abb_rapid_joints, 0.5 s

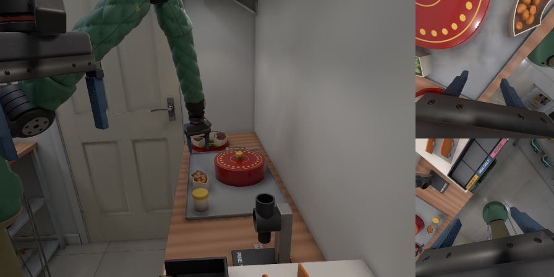R joints 113 22 -85 104 -66 97 -96, 637 79 1306, 0 0 -100, 0 -100 0, 110. L joints 140 30 116 117 54 30 -148, 298 809 942, 0 1 -100, -55 -83 0, 72. Torso joints 687. Base. Camera 983 -77 1411, -54 76 -35, 82 56 -5
T_ROB_R: MoveAbsJ [113.1,22.2,-85.4,104.0,-66.1,97.2,-95.8], vmax, fine, tool0;
T_ROB_R: g_MoveTo 110.0;
T_ROB_L: MoveAbsJ [140.2,30.0,116.2,116.9,53.7,30.3,-148.1], vmax, fine, tool0;
T_ROB_L: g_MoveTo 72.0;
Set_torso [687.3];
Set_base [0.0,0.0,0.0];

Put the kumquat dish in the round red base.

T_ROB_R: MoveAbsJ [113.1,22.2,-85.4,104.1,-66.2,97.1,-95.7], vmax, fine, tool0;
T_ROB_L: MoveAbsJ [139.5,22.1,125.6,123.8,56.7,25.8,-145.8], vmax, fine, tool0;
Set_torso [688.3];
